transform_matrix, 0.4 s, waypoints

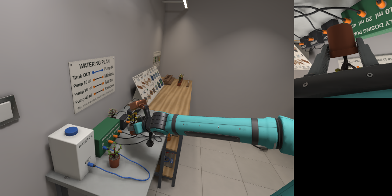R 464 -328 986, 52 -67 -53, 79 61 0, 51. Camera 435 368 1420, -4 -93 -35, -100 2 6
matrix: -0.318 0.792 0.521 0.464 0.419 0.610 -0.672 -0.328 -0.851 0.004 -0.526 0.986; gripper: 0.051

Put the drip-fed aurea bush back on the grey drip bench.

matrix: -0.316 0.799 0.511 0.437 0.425 0.601 -0.677 -0.311 -0.848 0.003 -0.529 0.919; gripper: 0.039
